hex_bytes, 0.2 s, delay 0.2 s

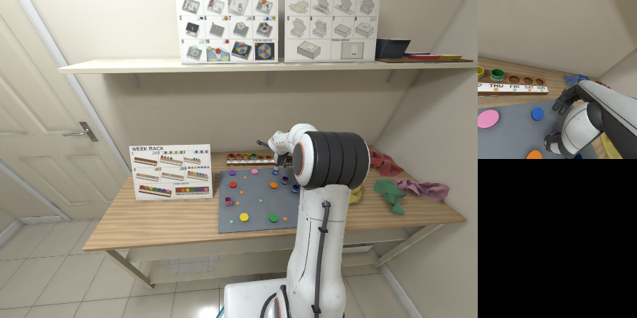R 245 634 701, 0 100 2, 63 -1 77, 62, tips 21 24 177, 34 108 178, 9 108 178, -14 57 94, -30 55 85. Base. Camera 736, 0 63 78, 100 0 0

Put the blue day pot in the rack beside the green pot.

6077B97EE7FC8028B88BA800800800800800800800800800800800800800800800800800800
